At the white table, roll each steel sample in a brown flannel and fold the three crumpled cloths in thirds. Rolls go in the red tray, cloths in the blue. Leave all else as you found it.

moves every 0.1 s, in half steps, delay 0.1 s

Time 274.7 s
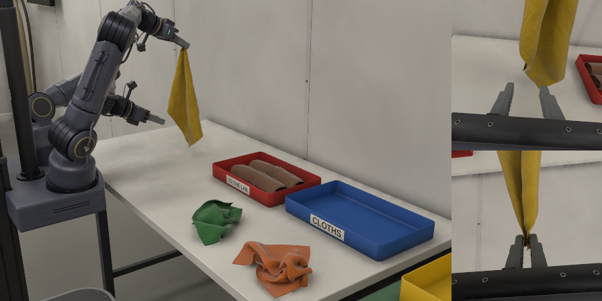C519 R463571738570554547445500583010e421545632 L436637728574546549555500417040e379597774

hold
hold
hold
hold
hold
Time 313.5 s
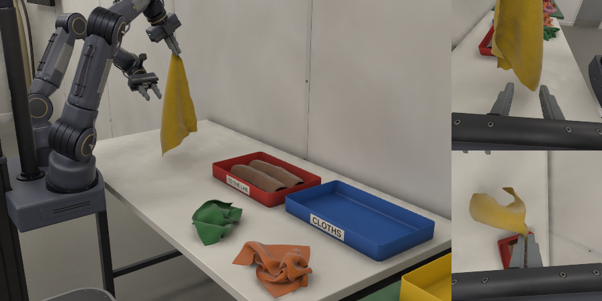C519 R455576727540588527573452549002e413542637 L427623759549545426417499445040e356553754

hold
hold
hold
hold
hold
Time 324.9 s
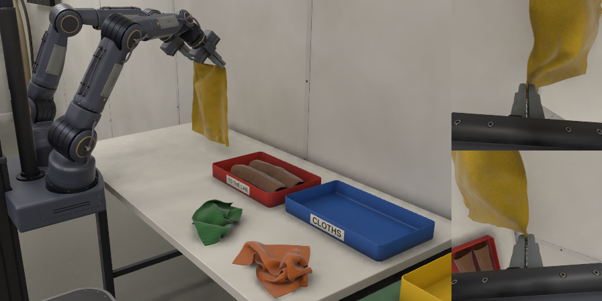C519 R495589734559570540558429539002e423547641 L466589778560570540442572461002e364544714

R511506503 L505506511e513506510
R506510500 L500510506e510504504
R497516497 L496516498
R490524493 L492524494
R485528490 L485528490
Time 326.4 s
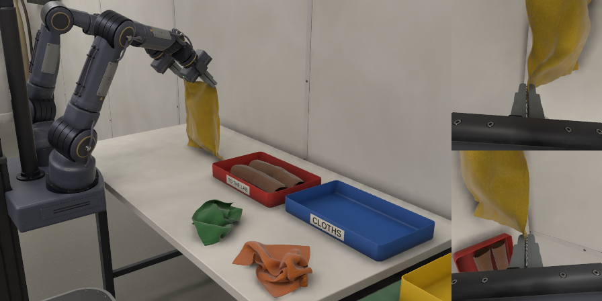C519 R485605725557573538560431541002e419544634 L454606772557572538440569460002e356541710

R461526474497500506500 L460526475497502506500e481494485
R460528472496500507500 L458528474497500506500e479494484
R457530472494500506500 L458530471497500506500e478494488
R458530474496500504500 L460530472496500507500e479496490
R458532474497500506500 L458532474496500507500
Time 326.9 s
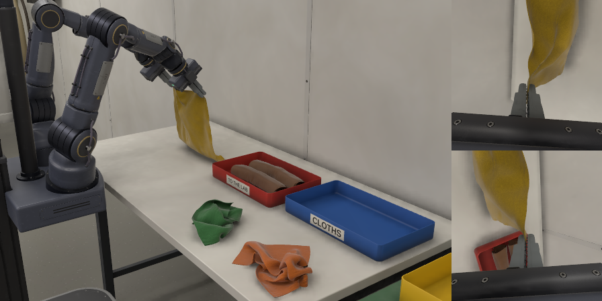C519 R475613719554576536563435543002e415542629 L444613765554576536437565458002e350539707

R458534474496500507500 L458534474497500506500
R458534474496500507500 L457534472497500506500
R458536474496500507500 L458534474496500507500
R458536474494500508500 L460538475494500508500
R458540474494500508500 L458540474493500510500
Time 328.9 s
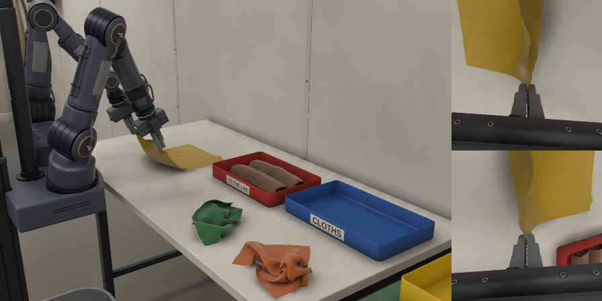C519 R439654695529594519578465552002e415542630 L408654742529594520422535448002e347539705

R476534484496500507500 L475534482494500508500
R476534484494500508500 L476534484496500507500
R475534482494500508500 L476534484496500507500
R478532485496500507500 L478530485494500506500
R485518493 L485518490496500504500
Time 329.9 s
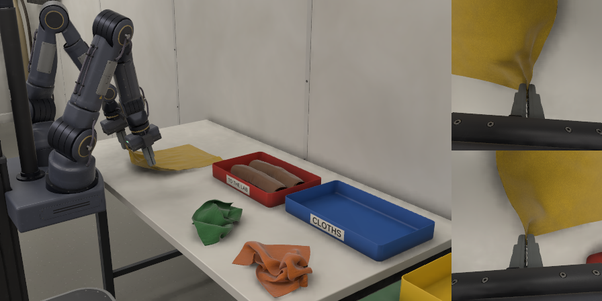C519 R431666690521597514581475554002e418544638 L400666736521597514419525446002e355541709

hold
L497498500
R501492499497500503500 L494492506498500504500
R503484497496500507500 L494484511496500507500
R504480499494500508500 L497480511496500507500
R507480502494500508500 L498480513496500507500e493498501
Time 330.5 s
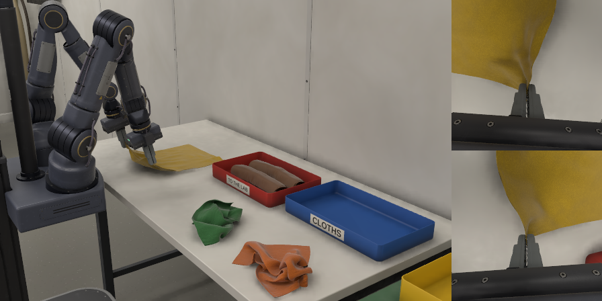C519 R432664690518598512581478554002e419544636 L400664738518598512419522446002e353540710

R510480504496500507500 L501482513496500507500
R511482506496500507500 L505482511494500508500
R513482507493500510500 L510482510493500513500
R515482510491500514500 L514480512491500514500
R519482515491500517500 L521482513491500514500
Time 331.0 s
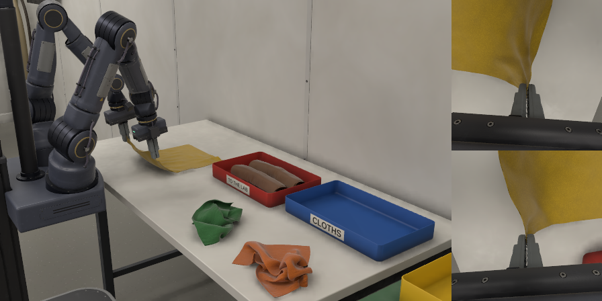C519 R435659691511599507583487555002e421545633 L401659741511599507417513445002e353540711

R525482518490500515500 L524482516490500515500
R529484519490500515500 L528486518490500515500
R531490520490500515500 L529490519490500515500
R531496520488500517500 L531494520488500517500
R531500520487500518500 L531500520487500518500
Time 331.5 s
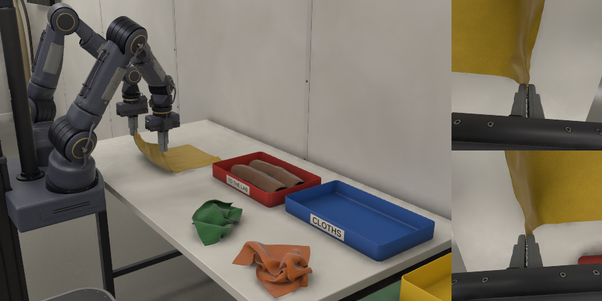C519 R442655696496600498583504555002e429550636 L408656745497600498417496445002e362543715

R532502522488500520500 L531504520487500518500
R532504522488500520500 L531504520487500518500e565542521
R532506522487500518500 L531506520487500518500
R531508520488500517500 L529508522488500517500
R531514520488500517500 L529512522488500517500
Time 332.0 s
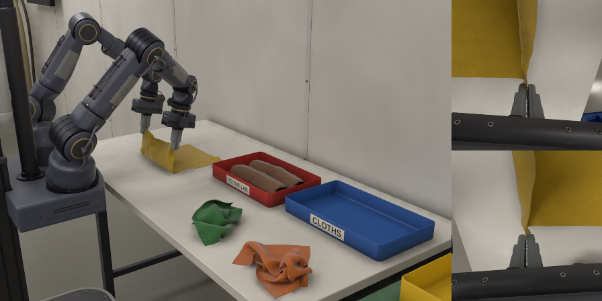C519 R451656702479597487581525554002e439560646 L416657751480597487419476447002e377553721

R529518519488500517500 L529516519490500518500
R529526519488500517500 L528526518490500518500
R528530518490500515500 L525532518490500515500
R522532515490500515500 L521534516488500514500
R518532513490500515500 L517532512490500515500
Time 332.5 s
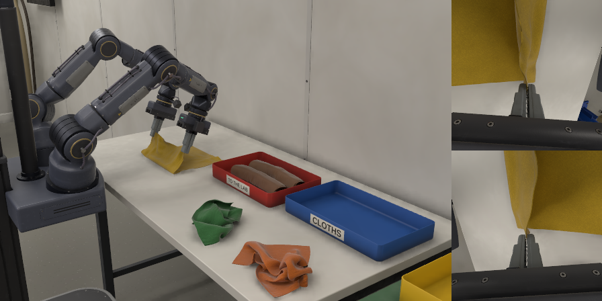C519 R459662707465591477575542550002e447574658 L424662756465591477424458450002e391568729

R515530510493500513500 L515530510493500513500
R514528509494500508500 L513526507494500508500
R510526507496500507500 L508524506494500506500
R507524507496500504500 L507526504496500507500
R506524503496500504500 L504526504497500506500
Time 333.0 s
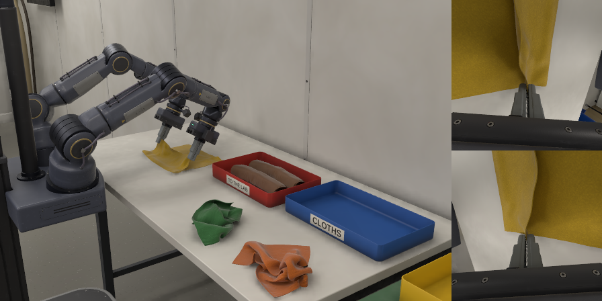C519 R463670710455585471570553547002e451588666 L428670759456585471429447453002e399582736

R503522503497500506500 L501522501497500506500
R500514500 L499512501
hold
L499498499
hold
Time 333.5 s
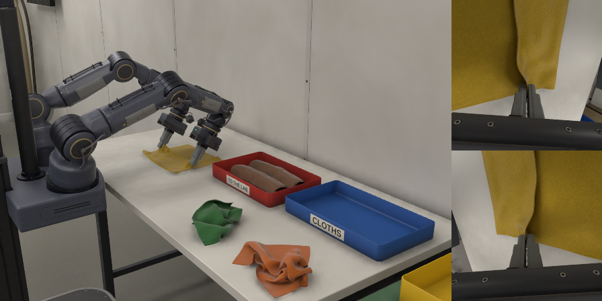C519 R465675711452582469569557546002e452594669 L429675760453583469431444455002e401588738

R499498499500500500516 L499498499500500500516
Le504506496
R499496499 L499496499
L499496499
hold
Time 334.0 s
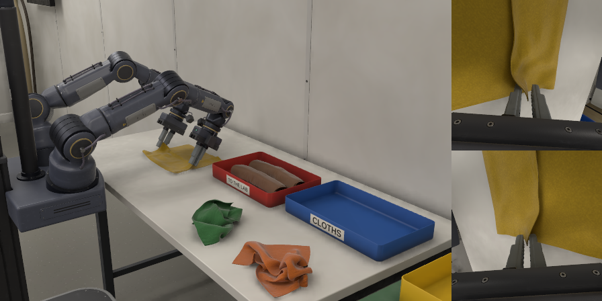C519 R465674711452582469569557546015e452594669 L430674760453583469431444455018e401588737

R501490501 L503490503
R506482506 L507482504
R511474509 L511476509
R515472510500500497518 L515472510501500499518
R517472515506500489500 L520472512506500489500
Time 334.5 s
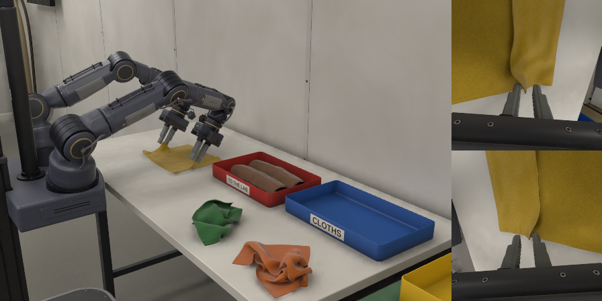C519 R467670712453583469569556546018e452594670 L432671761453583469431444454018e401588738

R518476519513500479500 L522476509513500479500
R518476522519500474500 L527476508518500472500
R518478524519500471500 L531478506519500471500
R521484527519500471500 L532484508520500472500
R522490529519500474500 L534490509519500474500
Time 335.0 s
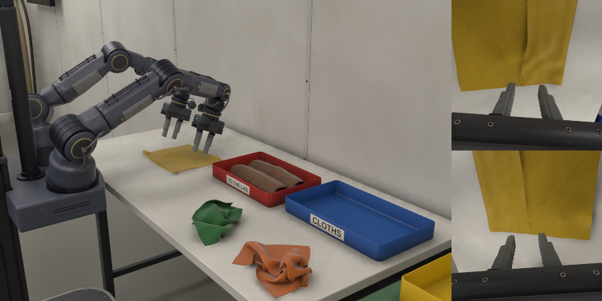C519 R472665718471594481578535552036e449585667 L439665764471594481422465449036e397579735

R523494530516500476500 L537494512516500476500e495484480
R523498527513500479500 L537498512513500479500
R526502530512500480500 L537502512512500480500
R529504530513500482500 L539504512512500480500
R529508533513500482500 L542506515512500483500
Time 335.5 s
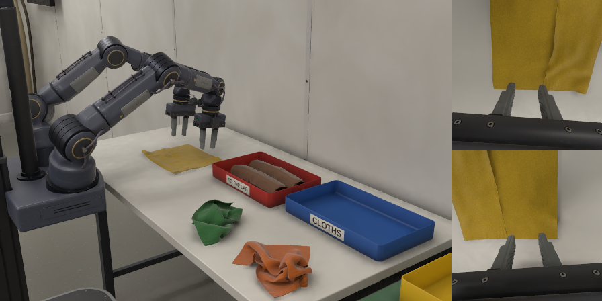C519 R479664726490599494583512555036e446579666 L449664767490599493417488445036e395574730

R530508532512500483500 L541508516512500483500
R519504520506500489500 L525506512
L508502503503500494500
hold
hold
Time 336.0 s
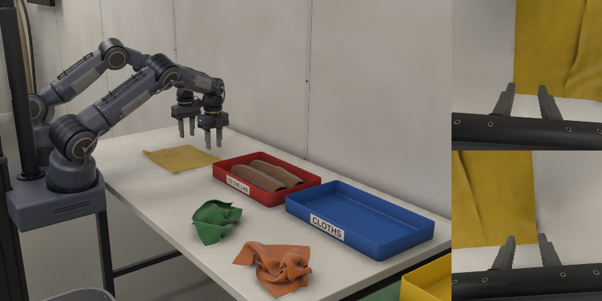C519 R484666731499600500583501555036e446580668 L456666770500600500416500445036e396575730

R499500499
hold
R497508500500500500496 L499508499500500500496
R494524503 L503524497
R493536504 L507536496
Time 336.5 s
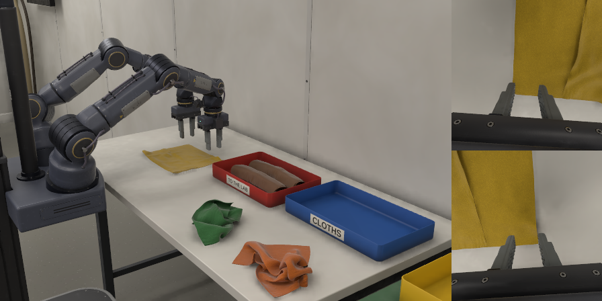C519 R484667732500600500583500555036e446581668 L456667770500600500416500445036e396575730

R493536504 L507534496500498500500
R494528503501500499500 L504528496
R496524501 L502524496
R497520500 L500520497e511520497
R497516500 L499518499
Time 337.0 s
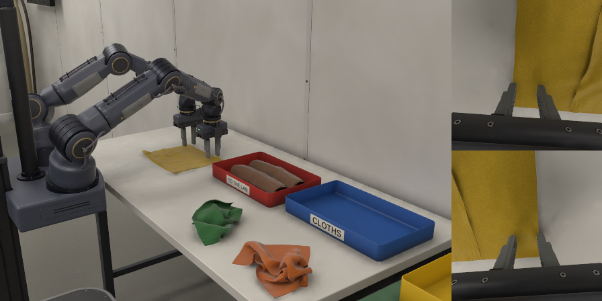C519 R483676733500600500583500555032e447584670 L458676769500600500417500444032e399580730

R499510499 L499512499
R499508499 L499508499
R499506499 L499504499
hold
hold
hold
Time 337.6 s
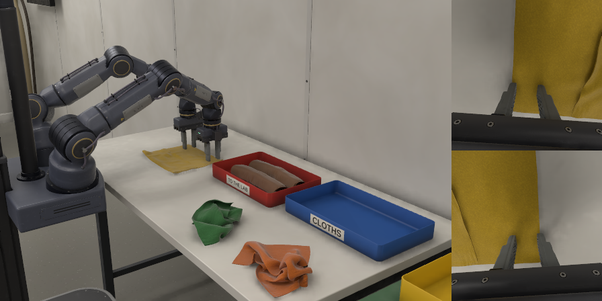C519 R483678733500600500583500555031e447586670 L458678769500600500417500444032e400582730

R497502500500498500496 L497502500500500500496
R497504500500500500490 L497502500500500500490
R496504498500500500500 L496502498
R493504496500500500493 L494502497499500501490
R492504494 L493502496499500501496
R492504494499500501495 L493502496500500500492
R492504494 L493502496
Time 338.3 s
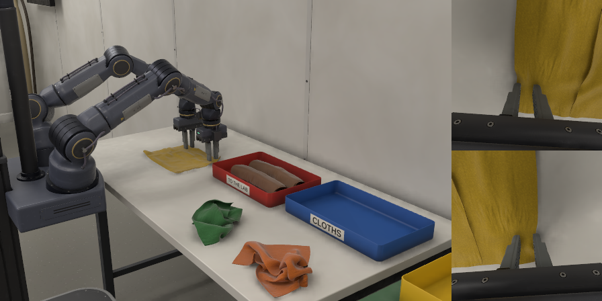C519 R482678732501600501583499556019e447585670 L458678769500600500417500444018e400582730

R492504494500500500493 L492502494501500501493
R492504494500500500493 L492502494500500503493
R492504494499500501495 L492502494499500501495
R492504494 L492504497
R490504496 L490504496
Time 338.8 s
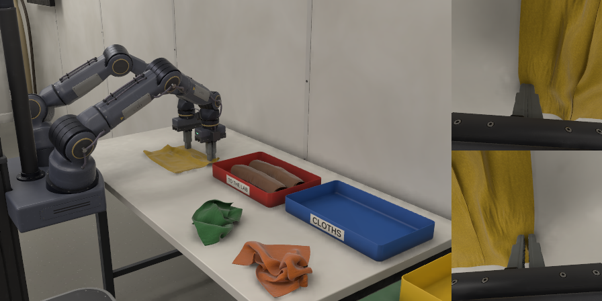C519 R481678731501600501583499556002e447584670 L457678768500600500417500444000e400581729

R492504494 L490502496
R492504494
L494504497
hold
hold
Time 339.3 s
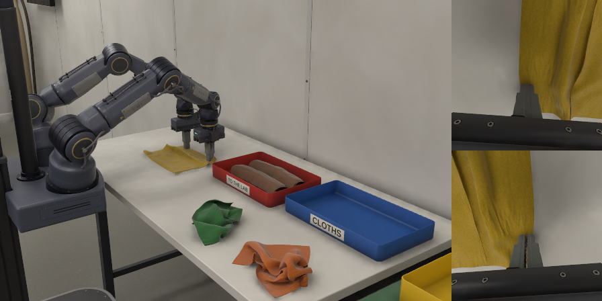C519 R480678731500600500583500556002e447583669 L455678767500600500417500444000e399580729

hold
L497494500500500503500
L497484500497500506536
L497482500
L496488498
L496494496
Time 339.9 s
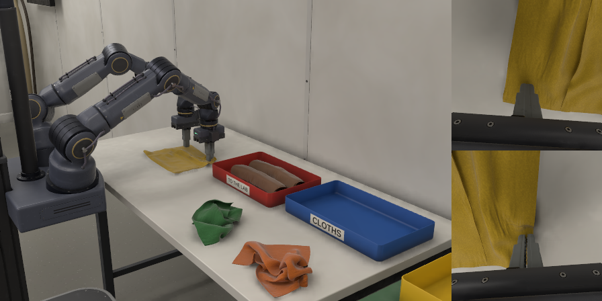C519 R480678731500600500583500556002e447583669 L455676767498600499417497444000e399580729

L496496496
hold
hold
hold
L513500507
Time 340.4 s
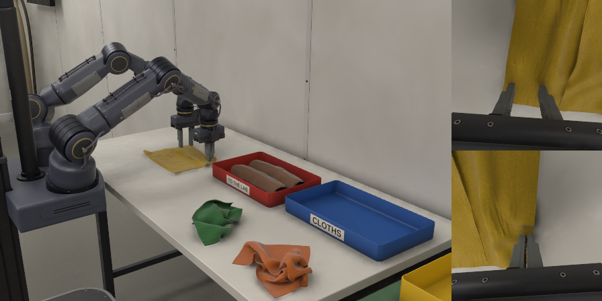C519 R480678731500600500583500556002e447583669 L455675767498600499417497444036e399579729

L525500512
L525502512
L518504507
L510506504
L503508500
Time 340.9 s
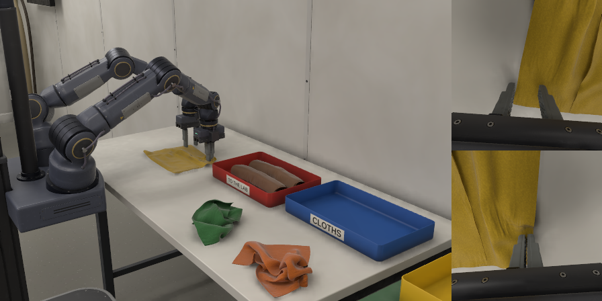C519 R480678731500600500583500556002e447583669 L460676769497600499417497444036e401584731

L499510499
L499512499
hold
hold
L497502500500500500495
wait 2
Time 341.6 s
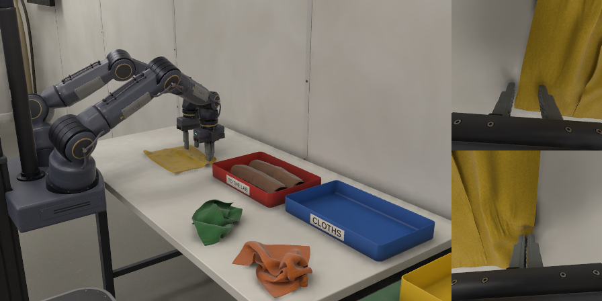C519 R480678731500600500583500556002e447583669 L460678769498600499417497444036e402586732

hold
hold
hold
L497502500500500500496
L496502498
L494502497501500499495
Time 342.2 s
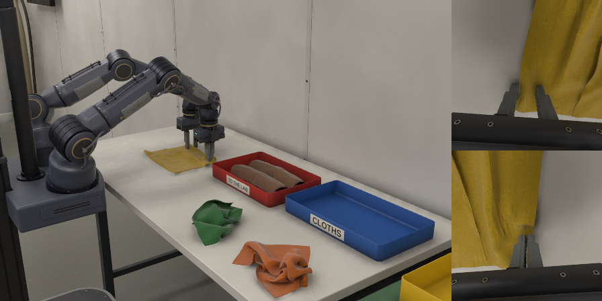C519 R480678731500600500583500556002e447583669 L460678769497600498417497444027e402586732

L493502496
L493504496500500500496
L493504496
L493504496500500500496
L493504496
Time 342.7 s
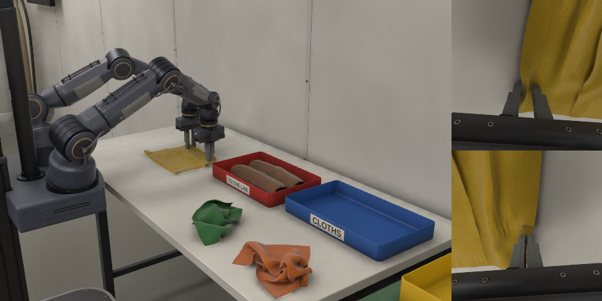C519 R480678731500600500583500556002e447583669 L459678768498600499417497444018e401585731

L493504496500500500493
L493504496500500500493
L493504496
L490504496
L489504494
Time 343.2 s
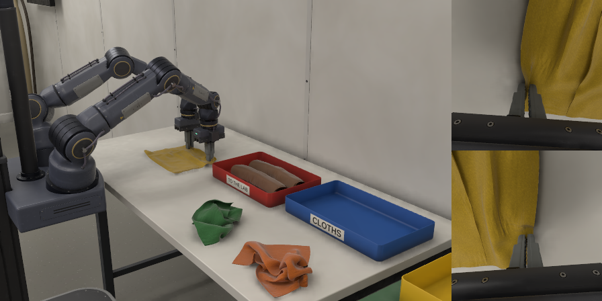C519 R480678731500600500583500556002e447583669 L458678768498600499417498444005e401583730

hold
L493504496
hold
hold
hold
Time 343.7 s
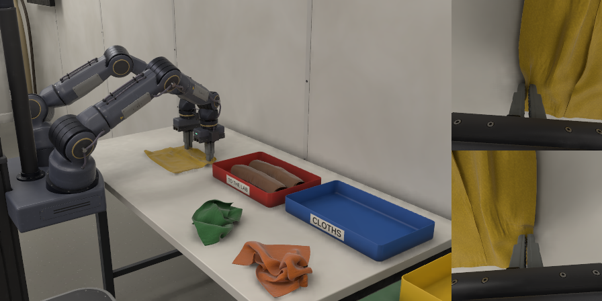C519 R480678731500600500583500556002e447583669 L457678767498600499417498444005e400582730

hold
L496504498
Le492498527
Le483494546
Le482496553
Le482500551
Le482504551
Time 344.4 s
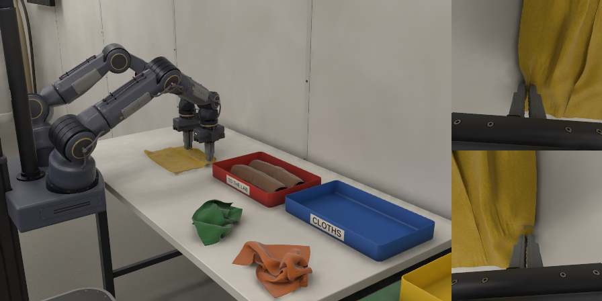C519 R480678731500600500583500556002e447583669 L457678767498600499417498444005e397580737

Le483508549
Le482512551
Le483516549
Le483518549
Le485522548
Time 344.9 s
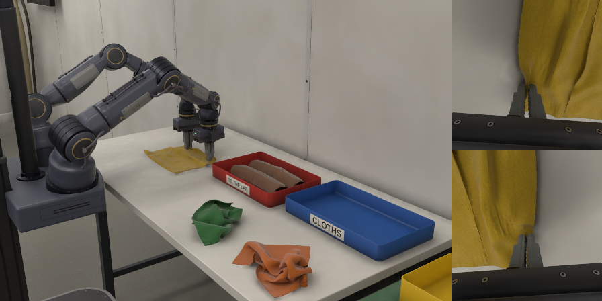C519 R480678731500600500583500556002e447583669 L457678767498600499417498444005e392581749

Le483526549
Le483530546
Le485532545
Le486536544
Le486540541
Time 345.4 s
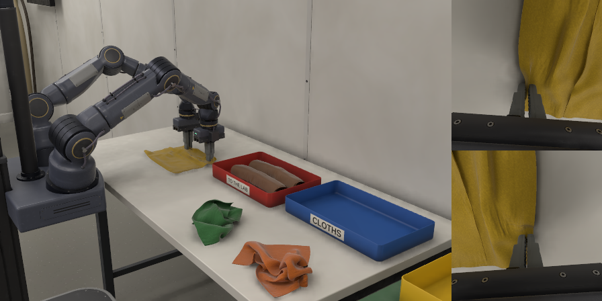C519 R480678731500600500583500556002e447583669 L457678767498600499417498444005e387586761

R497502497500500500500 L497502500e488540537
R494492497501500499500 L496492498503500497500e485518525
R493480496502500496500 L496480498504500493500
R490468493503500494500 L494468497506500492495
R487464493504500493500 L492462494506500492500
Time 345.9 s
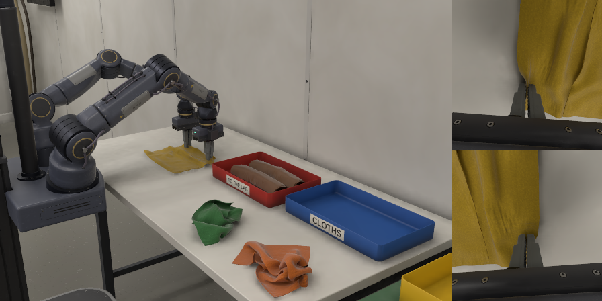C519 R479676730502600501583498556002e446581668 L457676767501600501417501444003e383591768

R485464490509500489500 L489462491507500487500
R483464488512500483500 L485462490512500483500
R479464484512500480500 L478464488513500482500
R475464482512500480500 L473466484513500479500
R469468480513500479500 L468470481513500479500
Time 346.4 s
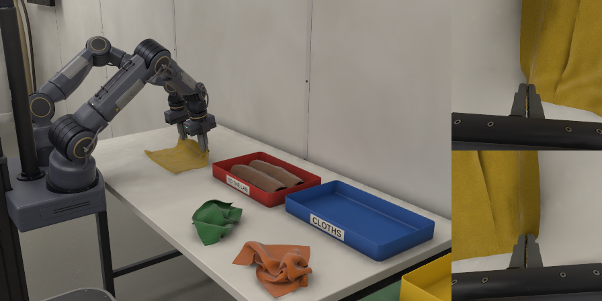C519 R475667727515598510582482555002e440568662 L453667765514599510418517445002e374578768

R464474477515500478500 L465474478515500478500
R461480474515500478500 L462480475515500478500
R461484474515500478500 L460484475515500478500
R462494475513500479500 L461492477515500481500e472460477
R465502478513500482500 L465500478513500482500
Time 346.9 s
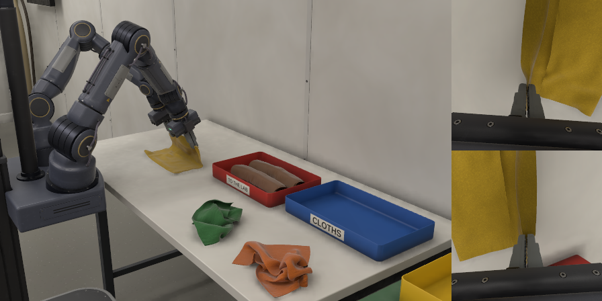C519 R466661721534591523576459551002e426554656 L443661759534592522424540449002e363563763

R471508481512500483500e424480537 L471508481512500483500
R471514481512500483500e402490563 L474510481512500483500
R472532482e373514605 L479508487509500486500
R481530485503502494500e343544631 L485506493504500490500
R493498493503502492500e322568621 L490506496504500493500
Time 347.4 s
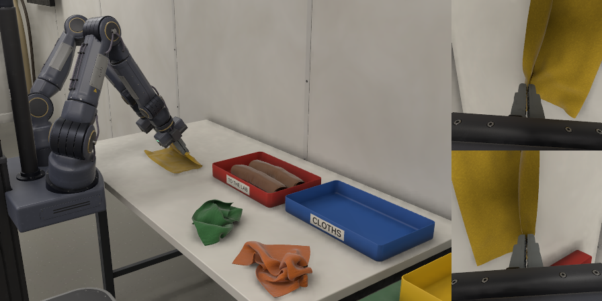C519 R458667716544584530570446547002e402549670 L437663754546583531431555454002e360557757

R496478496504500490500e364560575 L492506494504500493500
R493486493506500492500e421542539 L492504491506500494500
R496502493507502493500e454536527 L492506491504500493500
R487512490506500492500e445552536 L486512488506500492500
R479518487506500489500e430570542 L478518488507498490500
